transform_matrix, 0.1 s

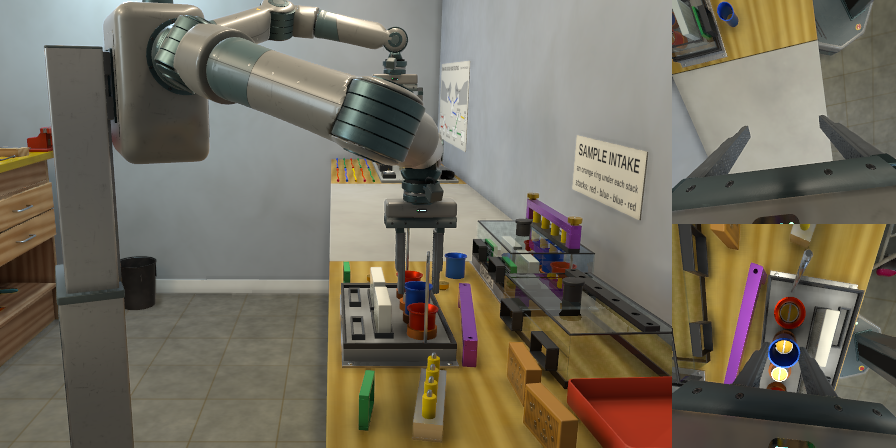R 449 -383 97, 1 -1 -100, -92 39 -1, 53. L 749 275 327, 0 0 -100, -89 46 0, 128. Base. Camera -164 -1388 483, 39 89 -22, 92 -40 0
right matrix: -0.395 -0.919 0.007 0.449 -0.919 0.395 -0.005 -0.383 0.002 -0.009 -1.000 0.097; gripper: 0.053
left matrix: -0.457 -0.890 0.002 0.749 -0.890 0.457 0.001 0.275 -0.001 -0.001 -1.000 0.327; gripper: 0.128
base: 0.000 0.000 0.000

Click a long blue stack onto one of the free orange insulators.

right matrix: -0.395 -0.919 0.006 0.450 -0.919 0.395 -0.005 -0.383 0.002 -0.008 -1.000 0.097; gripper: 0.066
left matrix: -0.457 -0.890 0.001 0.750 -0.890 0.457 -0.001 0.275 0.000 -0.001 -1.000 0.327
